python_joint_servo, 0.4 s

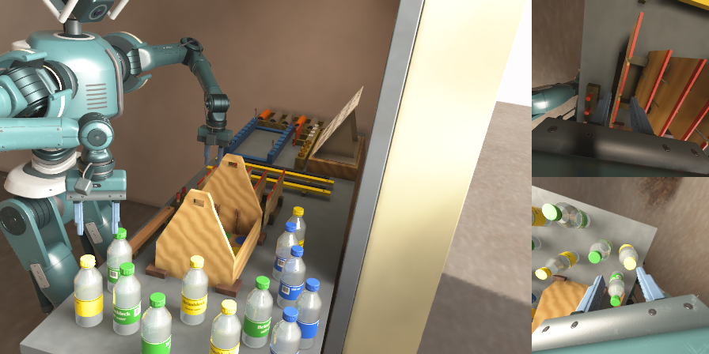R joints 129 91 -129 129 -90 90 -82, 316 -370 1008, 0 0 -100, -87 -49 0, 56. L joints 101 76 -124 126 -102 70 -39, 330 321 905, -1 0 -100, 100 0 -1, 32. Torso joints 442. Base. Camera 801 -1150 1539, -17 90 -40, 96 24 12
right.servo_j([2.244, 1.585, -2.243, 2.243, -1.576, 1.574, -1.424])
right.gripper.move(0.056)
left.servo_j([1.760, 1.329, -2.172, 2.197, -1.784, 1.214, -0.681])
left.gripper.move(0.032)
torso.move(0.442)
base.move(0.000, 0.000, 0.000)

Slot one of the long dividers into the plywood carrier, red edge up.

right.servo_j([2.244, 1.584, -2.243, 2.242, -1.575, 1.574, -1.424])
left.servo_j([1.733, 1.307, -2.179, 2.179, -1.802, 1.184, -0.673])
